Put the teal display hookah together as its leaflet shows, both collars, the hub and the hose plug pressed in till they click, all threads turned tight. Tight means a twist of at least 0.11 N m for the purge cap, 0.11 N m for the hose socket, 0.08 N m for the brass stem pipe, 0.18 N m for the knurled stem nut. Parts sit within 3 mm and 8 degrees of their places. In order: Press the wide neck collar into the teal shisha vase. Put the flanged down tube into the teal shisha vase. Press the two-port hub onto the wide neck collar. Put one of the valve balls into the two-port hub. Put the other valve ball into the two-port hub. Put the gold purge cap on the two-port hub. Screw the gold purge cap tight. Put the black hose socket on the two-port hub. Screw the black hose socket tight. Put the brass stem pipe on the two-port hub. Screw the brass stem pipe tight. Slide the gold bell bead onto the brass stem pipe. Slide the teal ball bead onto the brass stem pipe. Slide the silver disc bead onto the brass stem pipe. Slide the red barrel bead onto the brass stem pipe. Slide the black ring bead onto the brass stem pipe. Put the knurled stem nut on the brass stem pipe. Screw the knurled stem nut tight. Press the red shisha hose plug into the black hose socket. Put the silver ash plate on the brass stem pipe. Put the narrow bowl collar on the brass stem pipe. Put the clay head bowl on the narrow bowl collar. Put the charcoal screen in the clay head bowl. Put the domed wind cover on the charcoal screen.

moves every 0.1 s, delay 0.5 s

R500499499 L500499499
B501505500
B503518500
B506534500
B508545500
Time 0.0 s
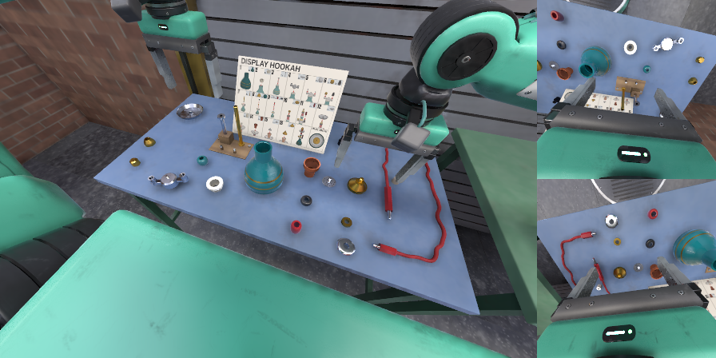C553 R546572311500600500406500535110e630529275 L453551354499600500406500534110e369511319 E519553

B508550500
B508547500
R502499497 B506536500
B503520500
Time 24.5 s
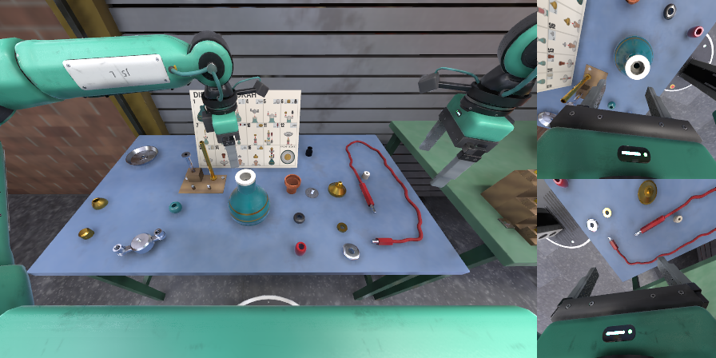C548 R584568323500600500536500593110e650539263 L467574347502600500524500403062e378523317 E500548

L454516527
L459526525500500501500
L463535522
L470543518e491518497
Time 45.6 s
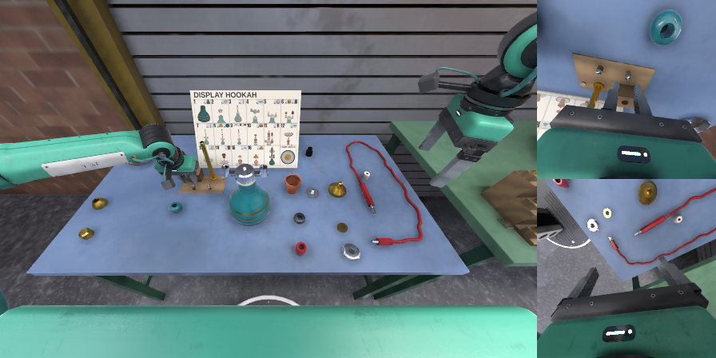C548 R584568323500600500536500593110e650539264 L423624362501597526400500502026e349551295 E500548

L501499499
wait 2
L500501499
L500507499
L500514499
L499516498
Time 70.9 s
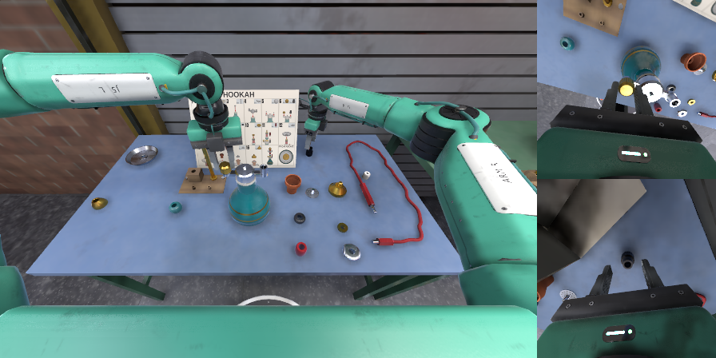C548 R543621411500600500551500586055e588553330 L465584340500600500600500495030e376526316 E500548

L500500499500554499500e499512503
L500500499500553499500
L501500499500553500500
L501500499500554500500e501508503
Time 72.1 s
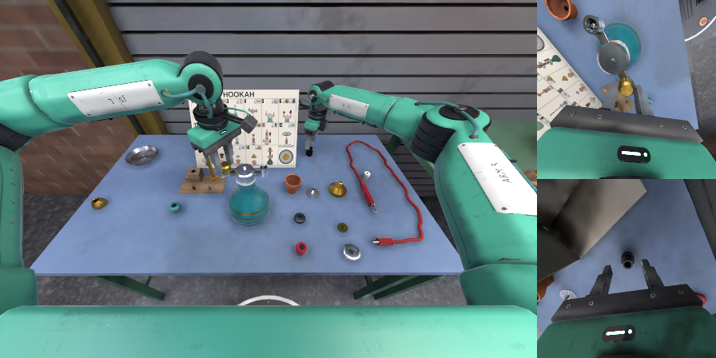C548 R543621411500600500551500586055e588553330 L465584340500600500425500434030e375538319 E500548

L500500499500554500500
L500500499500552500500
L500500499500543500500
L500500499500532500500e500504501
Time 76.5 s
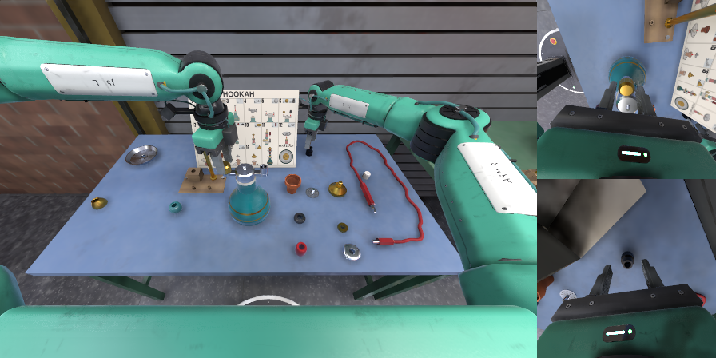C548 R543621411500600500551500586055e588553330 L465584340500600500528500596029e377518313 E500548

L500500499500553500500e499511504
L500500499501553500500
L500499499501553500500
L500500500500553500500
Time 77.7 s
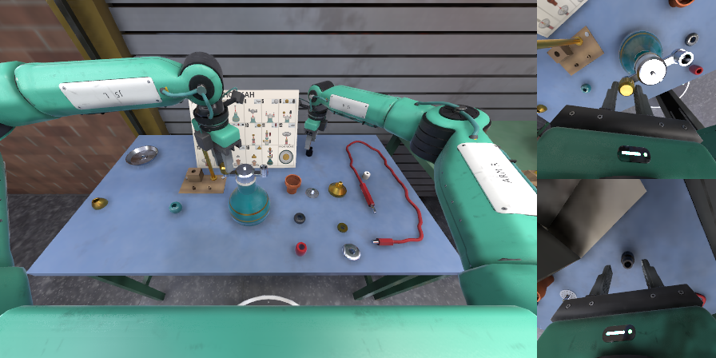C548 R543621411500600500551500586055e588553330 L465584340500600500561500421029e375531318 E500548

L501500499500517500500
L501500499500519500500
L501500499500532499500
L501500499500545499500e499506501
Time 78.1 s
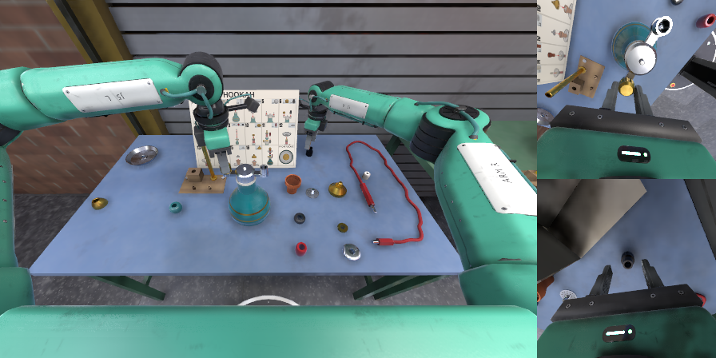C548 R543621411500600500551500586055e588553330 L465584340500600500520500402029e375533318 E500548

L501500499500551500500
L501500499501553500500
L500500499501553500500
L500500499500553499500
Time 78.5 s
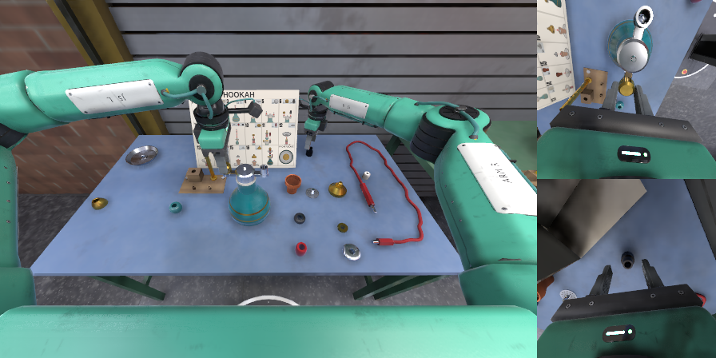C548 R543621411500600500551500586055e588553330 L465584340500600500486500401029e375536319 E500548

L501500498500553500500e500508502
L500500498500553500500
L500500498500553500500
L500500499500553500500e501508502
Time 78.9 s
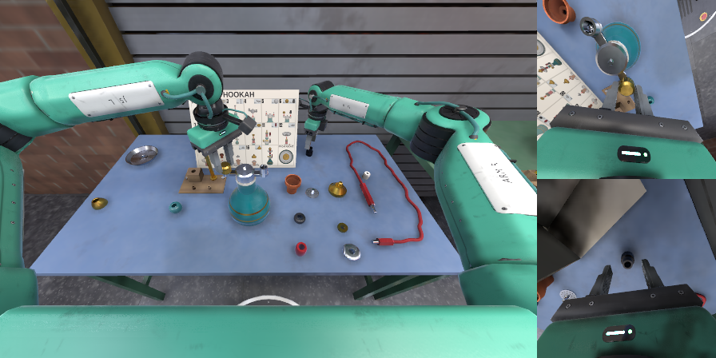C548 R543621411500600500551500586055e588553330 L465584340500600500421500438029e375539319 E500548

L500500499500553500500
L500500499500551500500
L500500499500543500500
L500500499500532500500
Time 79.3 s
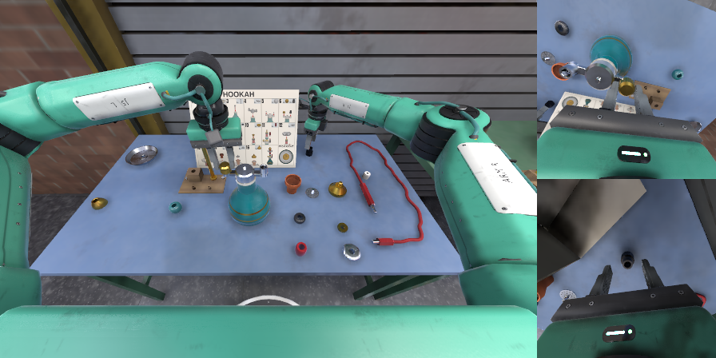C548 R543621411500600500551500586055e588553330 L465584340500600500401500511029e376542320 E500548

L500500499500518500500
hold
hold
hold
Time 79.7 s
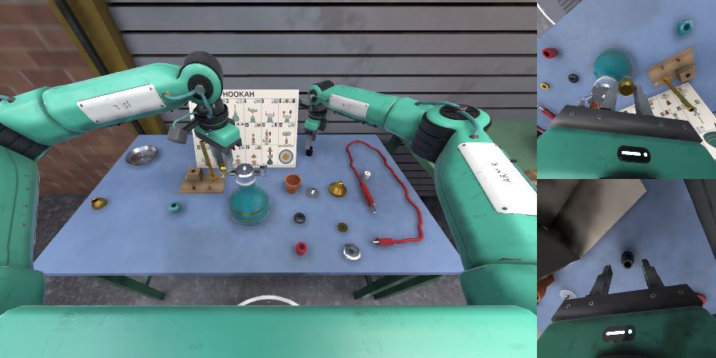C548 R543621411500600500551500586055e588553330 L465584340500600500433500574029e376545321 E500548

L500500499500489500511e499495499
L500500499500476500500
L500499499500462500500
L500499498500453500500
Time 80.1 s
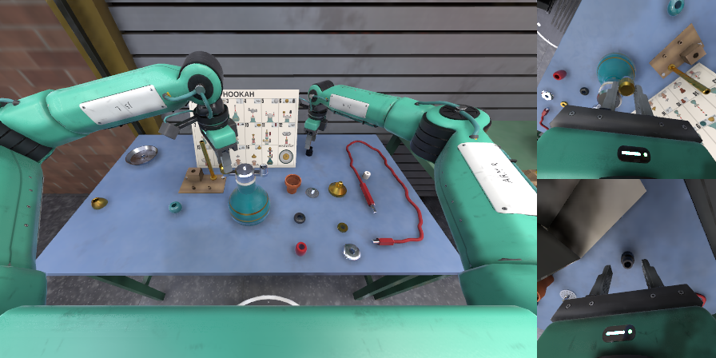C548 R543621411500600500551500586055e588553330 L465584340500600500446500584029e376546321 E500548

L500499499500448500500
L500499499500446500500
L500499499500446499500e500492498
L500499499500447499500
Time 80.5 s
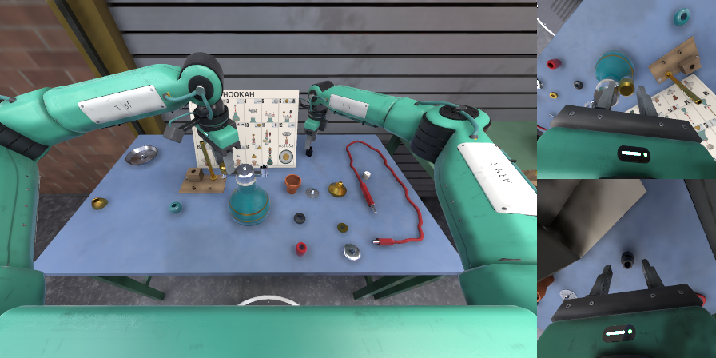C548 R543621411500600500551500586055e588553330 L465585340500600500422500563040e376544321 E500548

L500499499500447500500
L500499499500447500500
L500499499500447500500e500491498
L500499499500447500500
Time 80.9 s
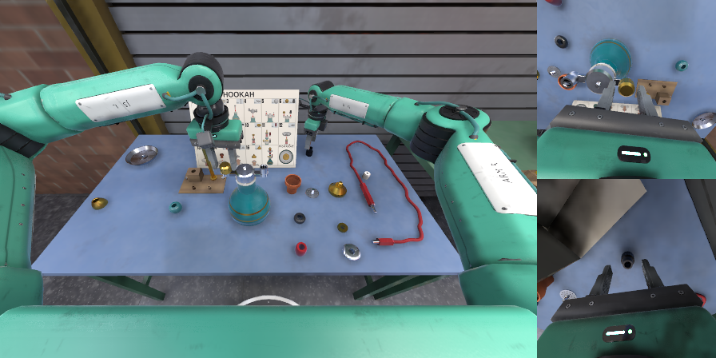C548 R543621411500600500551500586055e588553330 L465585340500600500400500490040e376541320 E500548

L500499499500446500500
L501499499500447500500
L500499499500447500500e501491498
L500499499500447500500
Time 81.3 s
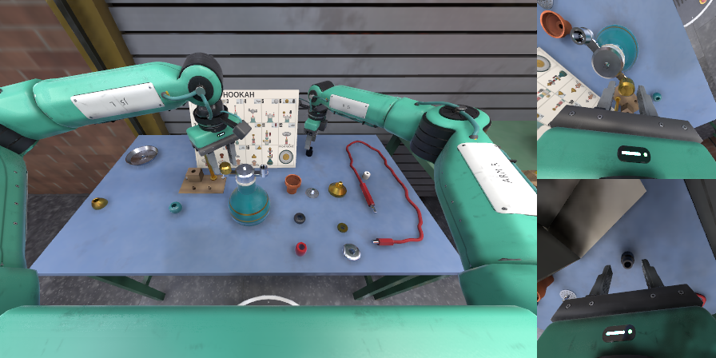C548 R543621411500600500551500586055e588553330 L465585340500600500436500423040e375538319 E500548

L500499499500446500500
L500499499500447500500e501491498
L500499499500447500500
L501499499500447500500
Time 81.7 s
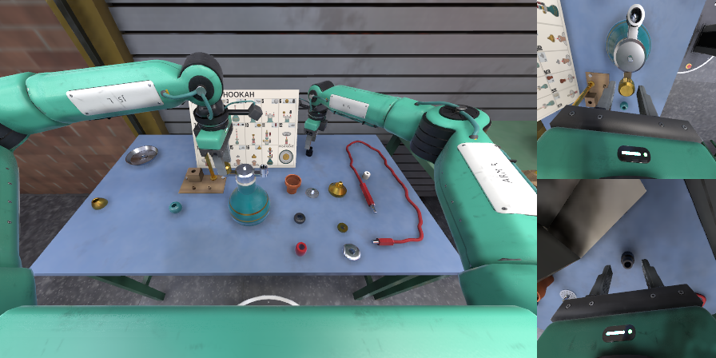C548 R543621411500600500551500586055e588553330 L465585340500600500509500400040e375534318 E500548

L501499498500447500500
L500499499500446500500e501489497
L500499499500447500500
L500499499500447500500
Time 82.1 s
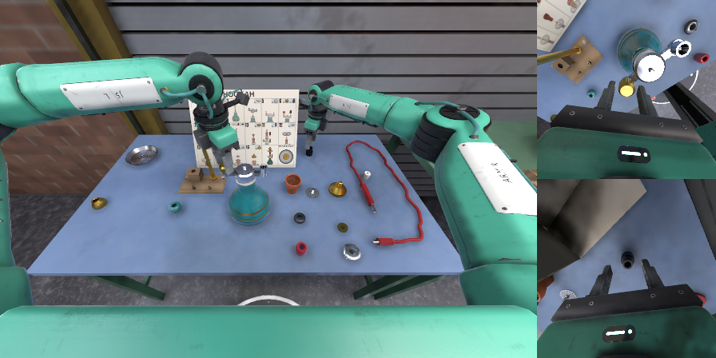C548 R543621411500600500551500586055e588553330 L465584340500600500577500436040e375530317 E500548

L500499499500447500500
L500499499500447500500e503488497
L500499499500447500500
L501499499500449500500
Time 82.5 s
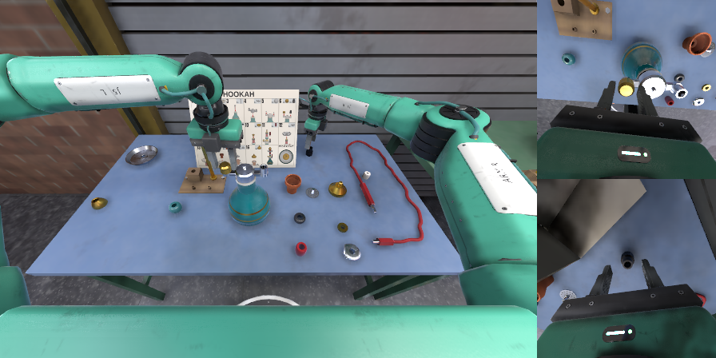C548 R543621411500600500551500586055e588553330 L465584340500600500600500510040e376525316 E500548

L501499499500458500500
L500499499500471500460
L500499499500495500500
L500500499500518500500
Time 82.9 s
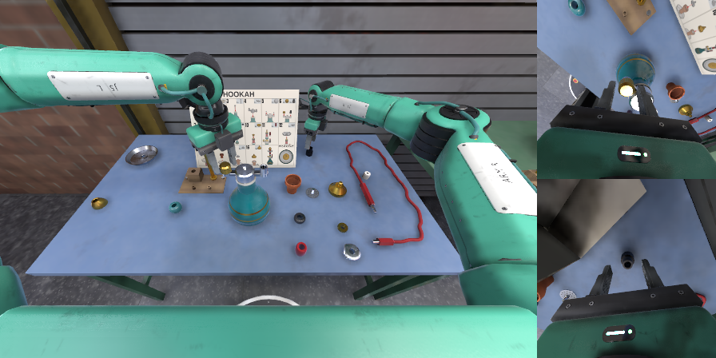C548 R543621411500600500551500586055e588553330 L465584340500600500564500577040e376521314 E500548

L500500499500537500500e500508504
L500500499500548500500
L500500499500552500500
L500500499500553500500
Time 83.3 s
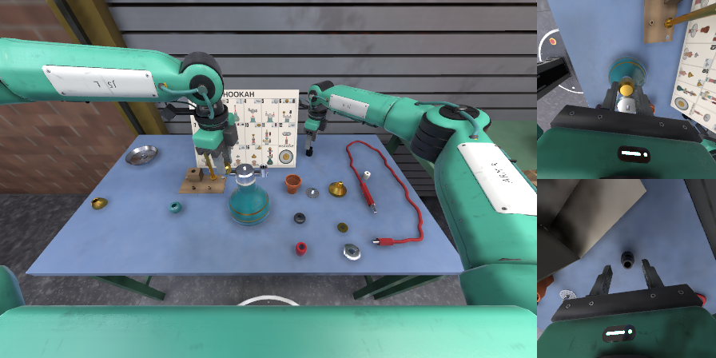C548 R543621411500600500551500586055e588553330 L465584340500600500528500596029e377519313 E500548

L500500499500553500500e500511504
L500500499501553500500
L500500499501552500500
L500500500500553500500
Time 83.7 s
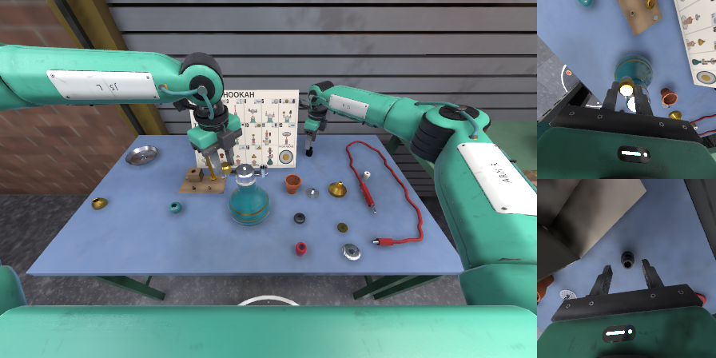C548 R543621411500600500551500586055e588553330 L465585340500600500580500560029e376523315 E500548

L500500500500553500500e500510504
L500500499500553500500
L501500499501553500500
L501500499500553500500
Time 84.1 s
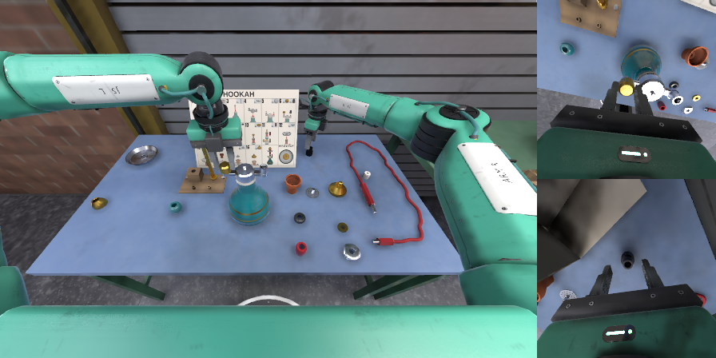C548 R543621411500600500551500586055e588553330 L465584340500600500599500487029e376527316 E500548

L501500499500553500500e500509503
L501500499500553499500
L501500499500553499500
L501500499500553500500e500510503
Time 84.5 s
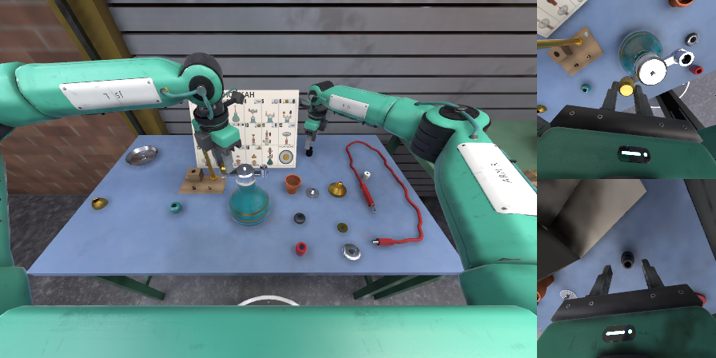C548 R543621411500600500551500586055e588553330 L465585340500600500561500421029e375532318 E500548

L501500499500553500500
L501500499500553500500
L501500499500553499500e500509502
L501500498500553499500
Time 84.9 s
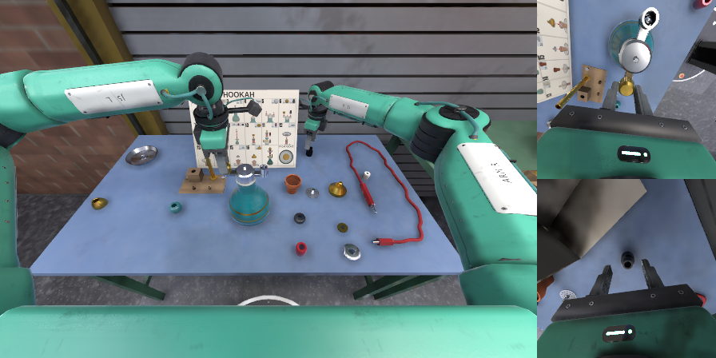C548 R543621411500600500551500586055e588553330 L465585340500600500487500401029e375536319 E500548

L500500498500553500500
L500500498501553500500
L500500498501553500500e501508502
L500500498500553500500
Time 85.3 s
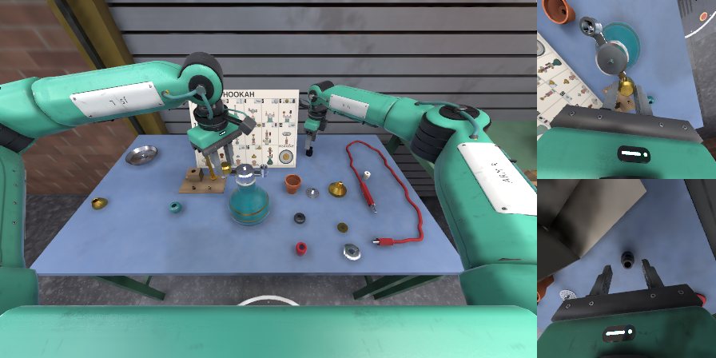C548 R543621411500600500551500586055e588553330 L465585340500600500421500438029e376539319 E500548

L500500498500554500500
L500500499500552500500e501508502
L500500499500543500500
L500500499500531500500
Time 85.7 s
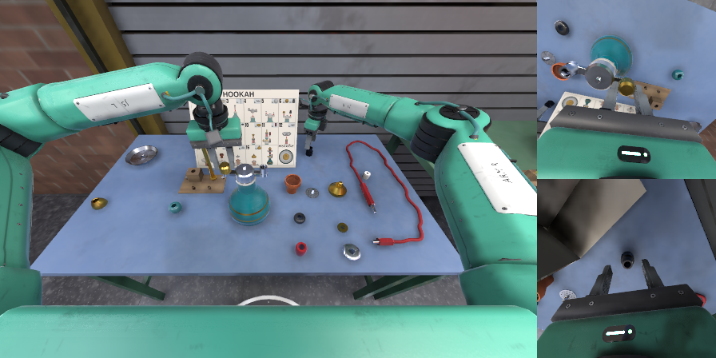C548 R543621411500600500551500586055e588553330 L465585340500600501401500511029e376542320 E500548

L500500499500517500500
L500500499500506500500
hold
hold
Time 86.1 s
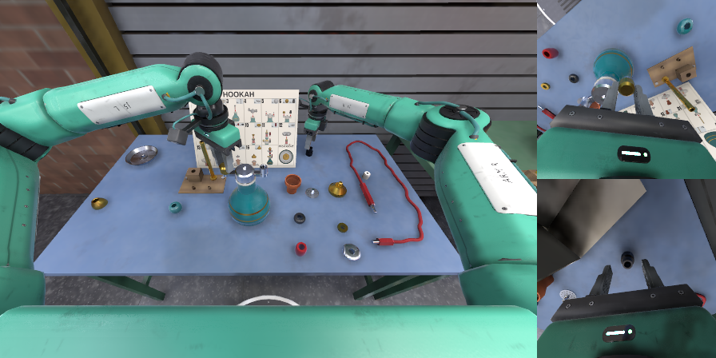C548 R543621411500600500551500586055e588553330 L465585340500600500433500575029e376545321 E500548

L499500499500488500511
L499500499500475500500e500495499
L500500499500461500500
L501498499500451500500
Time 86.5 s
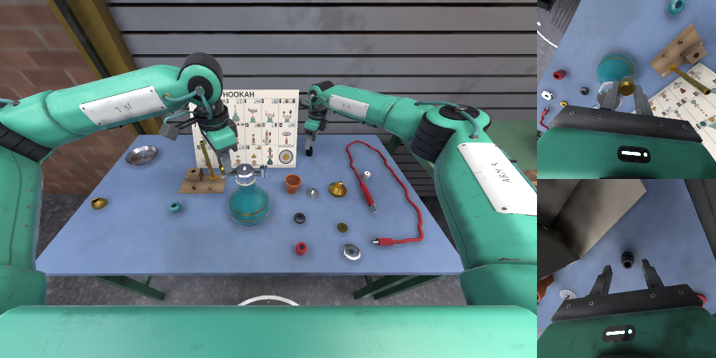C548 R543621411500600500551500586055e588553330 L465585340500600500446500584029e376546321 E500548

L500499498499445500500
L500499499500444500500e499491498
L500499499500445500500
L500499499500445500500
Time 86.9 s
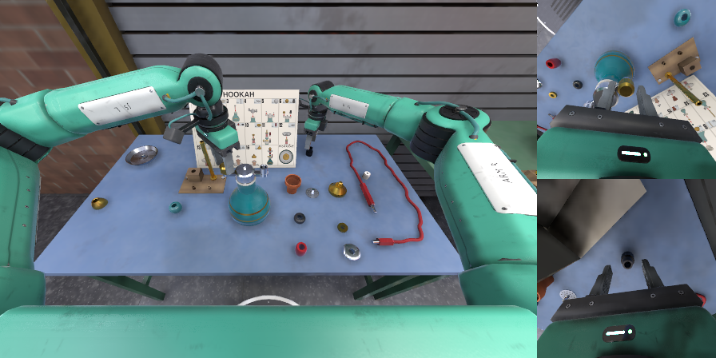C548 R543621411500600500551500586055e588553330 L465585340500600500421500562040e376544321 E500548

L500499499500445500500
L500499499500444500500e499492498
L501499499500444500500
L500499499500445500500
